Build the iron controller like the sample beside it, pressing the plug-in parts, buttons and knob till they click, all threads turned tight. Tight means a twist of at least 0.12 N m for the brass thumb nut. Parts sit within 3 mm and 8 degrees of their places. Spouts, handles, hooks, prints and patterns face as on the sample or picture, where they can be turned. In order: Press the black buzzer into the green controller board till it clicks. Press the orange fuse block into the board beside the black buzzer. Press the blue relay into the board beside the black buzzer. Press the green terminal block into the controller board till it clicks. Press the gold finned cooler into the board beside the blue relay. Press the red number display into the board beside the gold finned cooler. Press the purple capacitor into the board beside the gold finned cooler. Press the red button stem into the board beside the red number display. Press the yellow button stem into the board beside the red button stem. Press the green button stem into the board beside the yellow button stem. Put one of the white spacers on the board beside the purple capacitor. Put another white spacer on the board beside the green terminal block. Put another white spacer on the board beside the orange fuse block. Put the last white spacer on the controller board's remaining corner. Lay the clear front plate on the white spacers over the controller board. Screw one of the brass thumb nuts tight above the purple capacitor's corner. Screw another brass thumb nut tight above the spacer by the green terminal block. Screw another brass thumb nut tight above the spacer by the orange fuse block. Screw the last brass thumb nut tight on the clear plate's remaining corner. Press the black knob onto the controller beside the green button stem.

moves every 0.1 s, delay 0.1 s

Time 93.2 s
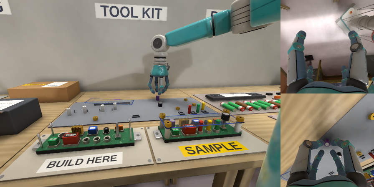C517 R521541386500600500513500401027t500480623i520500623m500520623r480500623e578469343 L389477194500600499569501572126t500573623i573500623m500427623r427500623e397448127 E454517

R500510500t500506498i492500497m500492497r508500497
R501504500t500502500i498500500m500498500r502500500
R501501499t500502499i498500499m500497499r502500499
Rt500511496i487500494m500486494r514500494
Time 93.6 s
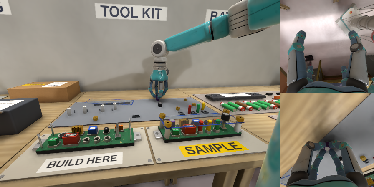C517 R521545386500600500514500401016t500486623i514500622m500515622r485500622e577471344 L389477194500600499569501572126t500573623i573500623m500427623r427500623e397448127 E454517

Rt500519490i475500485m500475485r525500485
Rt500522486i471500479m500470478r529500479
Rt500520486i473500480
Rt500514491i480500488m500478486r522500487
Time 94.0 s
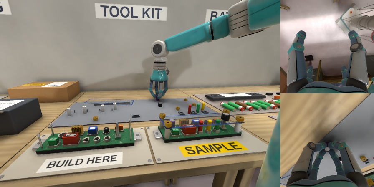C517 R521545386500600500513500401011t500489622i511500621m500513622r487500622e577471344 L389477194500600499569501572126t500573623i573500623m500427623r427500623e397448127 E454517

Rt500513492i482500489m500478487r521500488
hold
Rr521500487
R500498500
R501491500
R500483499501501500500
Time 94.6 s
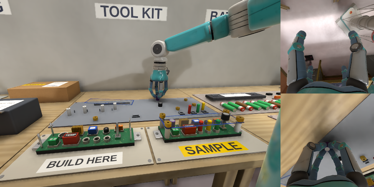C517 R521545386500600500513500401011t500489622i511500622m500513622r487500622e577471344 L389477194500600499569501572126t500573623i573500623m500427623r427500623e397448127 E454517

R495473494501502500500e500486499
R488467487500504500500
R479472477500506500500
R470482468500507500500
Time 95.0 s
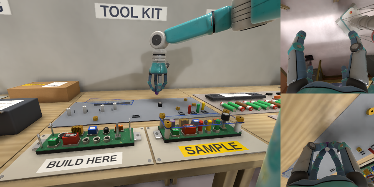C517 R519535383500600501510501401011t500489622i511500622m500513622r487500622e578466343 L389477194500600499569501572126t500573623i573500623m500427623r427500623e397448127 E454517

R465491463499508500500
R464496462499510500500
R464498462500511500500
R464499462500511500500e476500505
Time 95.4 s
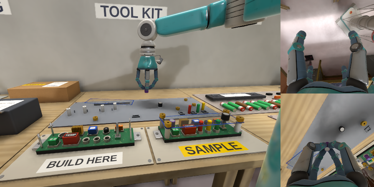C517 R504530368500600500498500400011t500489622i511500622m500513622r487500622e572465345 L389477194500600499569501572126t500573623i573500623m500427623r427500623e397448127 E454517

R464499462500511500500i482501489m499478486r522501487
R464499462499512501500
R464499462499512501500
R465499462500512500500
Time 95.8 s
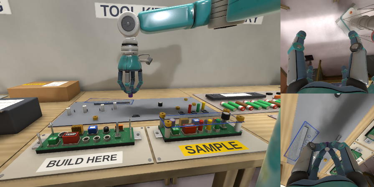C517 R488530352500600500481500402011t500489622i511500622m500513622r487500622e560466347 L389477194500600499569501572126t500573623i573500623m500427623r427500623e397448127 E454517

R464499462500512500500i482501489m499478486r522501487
R464499462500512500500i482501489m499478486r522501487
R464499462500511500500i482501489m499478486r522501487e459501495
R464499463500510501500i482501489m499478486r522501486
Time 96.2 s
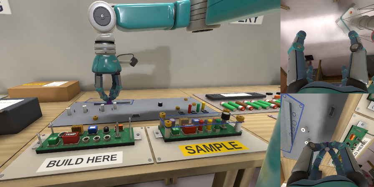C517 R472530335500600500463500407011t500489622i511500622m500513622r487500622e544468347 L389477194500600499570501572126t500573623i573500623m500427623r427500623e397448127 E454517

R464500463499510501500i482501489m498478486r522501486
R466504463499509500500i482502489m498478486r522502486
R471511468500507500500i482502489m498478486r522502486
R477518476500505500500i482502489m498478486r522502486
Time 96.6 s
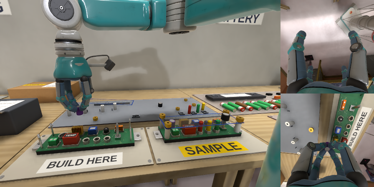C517 R457532319500600500450500413011t500489622i511500622m500513622r487500622e525471342 L389478194500600499569501572126t500573623i573500623m500427623r427500623e397448127 E454517

R488520487i482502490m498478486r522502487
R497517496i482502489m498478485r522502486
R500509499500500501500i482502489m498478486r522502486
Ri482502489m498478486r522502486
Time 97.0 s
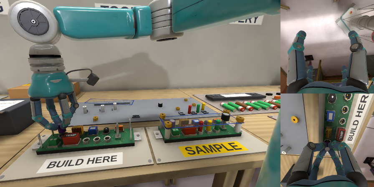C517 R450540312501600500446500416011t500489622i511500622m500513622r487500622e517476339 L389478194500600499569501572126t500573623i573500623m500427623r427500623e397448127 E454517

Ri482502489m498478486r522502486
Ri482502489m498478486r522502486
R501498500i482502489m498478486r522502486
Ri482502489m498478486r522502486
Ri482502489m498478486r522502486
R501498500i482502489m498478486r522502486
Ri482502489m498478486r522502486
Ri482502489m498478486r522502486
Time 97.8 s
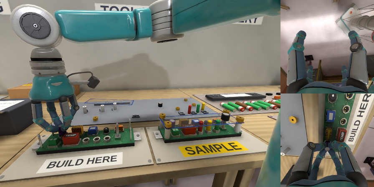C517 R450541312500600500446500416011t500489622i511500622m500513622r487500622e517476339 L389478194500600499569501572126t500573623i573500623m500427623r427500623e397448127 E454517

Ri482502489m498478486r522502486
Rt499514492i482502489m498478486r522502486
Rt499514492i482503489m498478486r522502486
Rt499514492i482503489m498478486r522502486
Rt499514492i482503489m498478486r522502486
Rt499514492i482503490m498478486r522503486
Rt499514492i482503490m498478486r522503486
Rt499514492i482503490m498478486r522503486
Rt499514492i482503489m497478486r522503486
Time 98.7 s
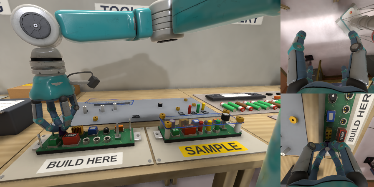C517 R450541312500600500446500416011t500489622i511500622m500513622r487500622e517476339 L389478194500600499569501572126t500573623i573500623m500427623r427500623e397448127 E454517

Rt499520486i474502481m498470477r530502477
R502499499t499521485i472502479m498468475r531502475
Rt499522485i472502479m498468475r532502475
Rt499521485i472502479m498468474r532502475
Rt499521486i472502479m498468474r532502475
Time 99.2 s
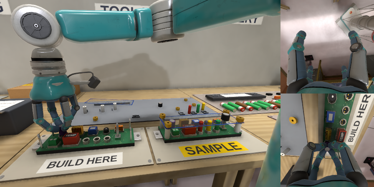C517 R451541312500600500446500416010t500489622i511500622m500513622r487500622e517476339 L389478194500600499569501572126t500573623i573500623m500427623r427500623e397448127 E454517

R501501499t499521486i472503479m498468474r532502475
R501502499t499521486i472503479m498468474r532502475
R500502499t499521486i472503479m498468474r532502475
R500502500t499521485i472503479m498468474r532502474
R501502500t499521486i472503480m498467474r532502475
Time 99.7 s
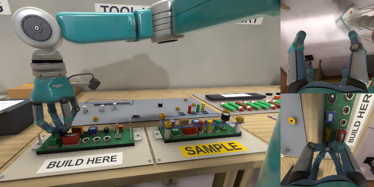C517 R451542312500600500446500416010t500489622i511500622m500513622r487500622e517477339 L389478194500600499569501572126t500573623i573500623m500427623r427500623e397448127 E454517

R501502500t499521486i472503480m498467474r532502475
R501504500t499523483i469502475m498464469r535502470
Rt499526480i466502470m498462464r538502465
R501504500t499528477i464502466m498460459r540502460
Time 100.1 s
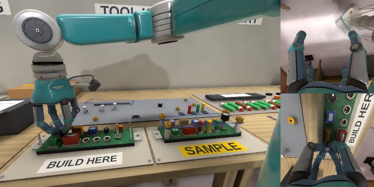C517 R450543312499600500446500416010t500489622i511500622m500513622r487500622e517477339 L389478194500600499569501572126t500573623i573500623m500427623r427500623e397448127 E454517

Rt499528477i464502466m498460459r540502460
Rt499528477i464502466m498460459r540502460
Rt499527477i464502467m498460459r540502460
R501505500t499527478i464502467m498460460r540502460e498499499
R501508500t499527478i464502467m498460460r540502460
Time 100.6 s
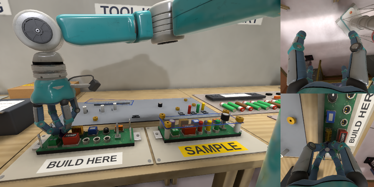C517 R450543312499600500446500416010t500490621i510500621m500513622r487500622e517477339 L389478194500600499569501572126t500573623i573500623m500427623r427500623e397448127 E454517

R501510500t499527478i464502467m498460460r540502460
R501511500t499527478i464502467m498460460r540502459
R501513500500500499500t500528476i463500463m500461462r539500463
R501515500
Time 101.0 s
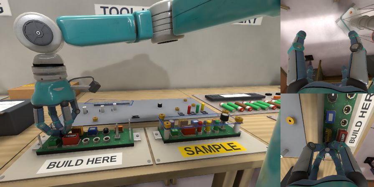C517 R450543312499600500446500416009t500490621i510500621m500513622r488500621e517477339 L389478194500600499569501572126t500573623i573500623m500427623r427500623e396449127 E454517

R501516500
hold
hold
R501507500500500499500
R501500500t500522484i469500475m500467475r532500475
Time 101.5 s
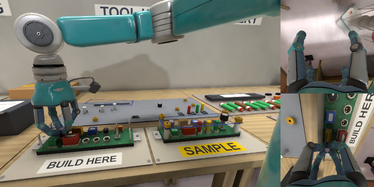C517 R450543312499600501446500416009t500490621i510500621m500513621r487500621e517477339 L389478194500600499569501572126t500573623i573500623m500427623r427500623e396449127 E454517

R501500500500500500500t500508495i488500493m500487493r513500493
R501500500t500499500i501500500m500499500r500500501
Rt500498500i501500500m500501500r499500500
Rt500498499i502500499m500502499r498500499
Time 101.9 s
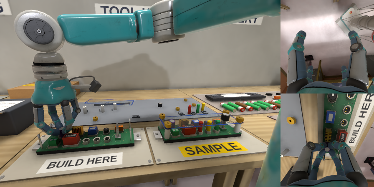C517 R451543312498600501446500416013t500488622i512500622m500514622r486500622e518477339 L389478194500600499569501572126t500573623i573500623m500427623r427500623e397448127 E454517

Rt500499499i501500499m500501499r499500499
hold
hold
R500498500
R500491500
